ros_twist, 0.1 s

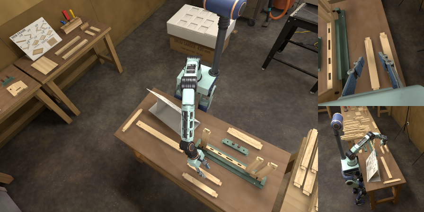R 610 385 97, 4 50 -87, 100 0 4, 54. Base. Camera 956 412 1353, -42 -37 -83, -53 84 -11

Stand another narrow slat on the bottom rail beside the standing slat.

twist: {linear: {x: -0.016, y: -0.006, z: -0.107}, angular: {x: 0.21, y: 0.10, z: -0.16}}
gripper: {position: 0.054}
cmd_vel: {linear: {x: 0.000, y: 0.000}, angular: {z: 0.00}}
